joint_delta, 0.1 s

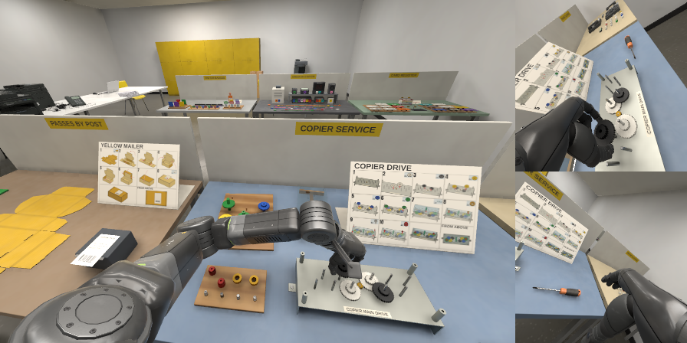R joints -31 63 45 131 57 -52 22, 406 -413 221, 42 2 -91, 91 4 42, 96, tips 15 -12 123, 21 106 124, 4 106 125, -13 107 122, -28 104 102. L joints 52 34 -54 115 45 -79 29, 456 67 109, 0 1 -100, -82 57 0, 26, tips 16 -18 124, 15 -74 125, 6 -45 62, -10 -43 56, -22 -42 51. Torso joints 294. Base. Head 38 30. Camera 82 54 608, 66 53 -52, 62 -79 -3

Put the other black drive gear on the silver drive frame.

R500500500500500500501500t500500500r500500500 L488501495497489513498485t500485497i502515497m500500500r500500500l501501501
